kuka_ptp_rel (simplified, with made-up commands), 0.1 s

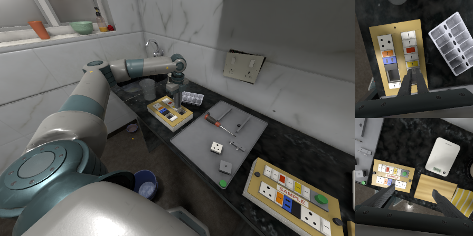R joints 106 70 -79 123 -70 108 -123, 440 -383 1090, 0 0 -100, 0 -100 0, 128. L joints 87 55 -86 99 -91 92 -59, 610 362 917, 0 0 -100, 98 -22 0, 14. Torso joints 663. Base. Camera 123 44 1390, 59 39 -71, 55 -84 0

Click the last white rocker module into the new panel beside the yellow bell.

L: PTP_REL {A1 -0.67, A2 -0.03, A3 -0.17, A4 -0.09, A5 -0.48, A6 -0.64, A7 -0.07}
